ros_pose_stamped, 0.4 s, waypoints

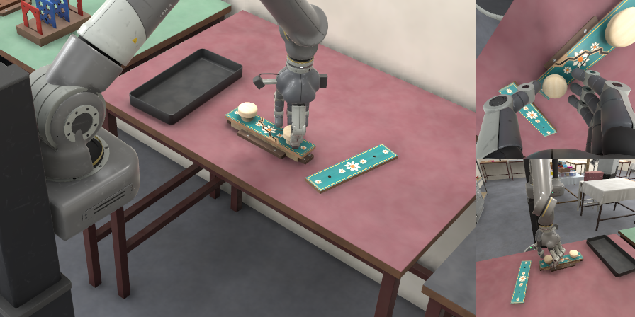R 648 -54 867, 0 0 -100, 69 72 0, 56, tips 0 -40 176, 30 38 178, 0 39 178, -30 38 178. Base. Camera -556 -960 1988, 58 52 -63, 69 -73 3
pose: {position: {x: 0.6479, y: -0.0540, z: 0.8674}, orientation: {x: 0.371, y: 0.928, z: 0.001, w: 0.001}}
gripper: {position: 0.0557}
thumb: {thumb_x: 0.0000, thumb_y: -0.0404, thumb_z: 0.1756}
index: {index_x: 0.0303, index_y: 0.0377, index_z: 0.1779}
middle: {middle_x: 0.0000, middle_y: 0.0386, middle_z: 0.1779}
ring: {ring_x: -0.0303, ring_y: 0.0381, ring_z: 0.1783}
base: {forward: 0.0000, left: 0.0000, turn_left: 0.000}

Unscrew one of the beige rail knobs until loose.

pose: {position: {x: 0.6474, y: -0.0553, z: 0.8671}, orientation: {x: 0.745, y: 0.667, z: 0.001, w: 0.000}}
gripper: {position: 0.0550}
thumb: {thumb_x: 0.0000, thumb_y: -0.0406, thumb_z: 0.1756}
index: {index_x: 0.0303, index_y: 0.0375, index_z: 0.1780}
middle: {middle_x: 0.0000, middle_y: 0.0382, middle_z: 0.1778}
ring: {ring_x: -0.0303, ring_y: 0.0375, ring_z: 0.1775}
